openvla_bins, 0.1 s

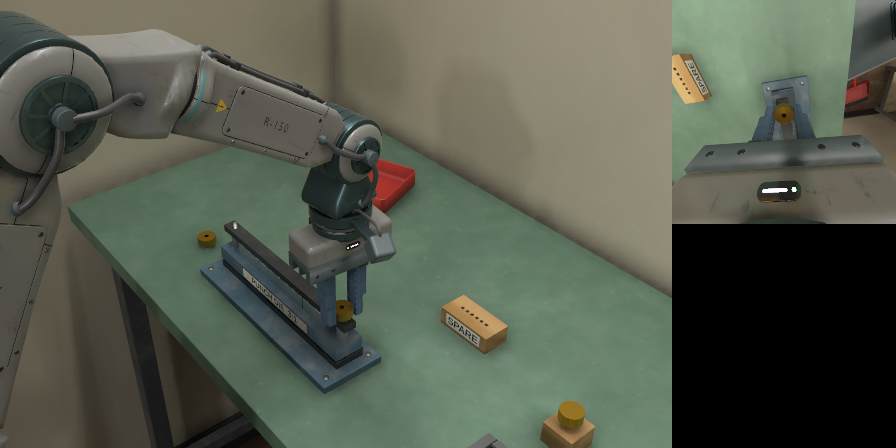R 7 100 977, 1 82 57, -84 32 -44, 27. Camera 730, -2 -82 -57

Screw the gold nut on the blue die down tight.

128 128 128 129 163 152 48
